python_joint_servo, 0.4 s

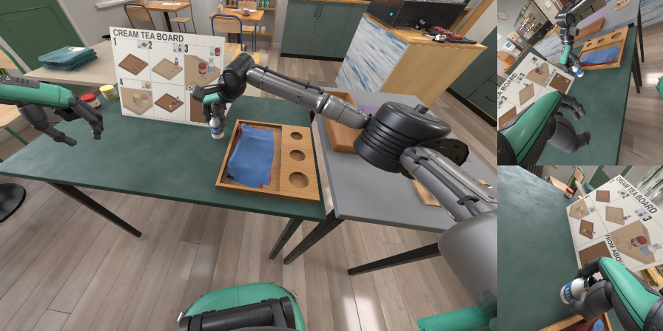R joints 90 21 -77 75 66 -60 19, 647 15 71, 0 0 -100, 81 58 0, 35, tips 15 21 124, 24 71 125, 6 71 125, -10 40 59, -21 40 54. L joints 75 73 -47 99 107 -78 -37, 513 306 162, 0 0 -100, -50 87 1, 30, tips 15 -24 124, 24 -69 125, 6 -69 125, -10 -41 66, -21 -39 60. Torso joints 182. Base. Camera 172 -13 421, 62 -12 -77, -15 -99 3
right.servo_j([1.565, 0.363, -1.337, 1.305, 1.143, -1.054, 0.329])
right.gripper.move(0.035)
right.move_thumb(0.015, 0.021, 0.124)
right.move_index(0.024, 0.071, 0.125)
right.move_middle(0.006, 0.071, 0.125)
right.move_ring(-0.010, 0.040, 0.059)
right.move_little(-0.021, 0.040, 0.054)
left.servo_j([1.301, 1.273, -0.829, 1.723, 1.864, -1.360, -0.648])
left.gripper.move(0.030)
left.move_thumb(0.015, -0.024, 0.124)
left.move_index(0.024, -0.069, 0.125)
left.move_middle(0.006, -0.069, 0.125)
left.move_ring(-0.010, -0.041, 0.066)
left.move_little(-0.021, -0.039, 0.060)
torso.move(0.182)
base.move(0.000, 0.000, 0.000)

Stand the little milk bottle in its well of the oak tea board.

right.servo_j([1.621, 0.563, -1.271, 1.459, 1.258, -1.145, 0.258])
right.gripper.move(0.020)
right.move_thumb(0.016, 0.038, 0.120)
right.move_index(0.023, 0.062, 0.124)
right.move_middle(0.006, 0.062, 0.123)
right.move_ring(-0.010, 0.041, 0.057)
right.move_little(-0.021, 0.041, 0.052)
left.servo_j([1.301, 1.273, -0.829, 1.724, 1.864, -1.360, -0.647])
left.gripper.move(0.031)
left.move_index(0.024, -0.070, 0.125)
left.move_ring(-0.010, -0.041, 0.065)
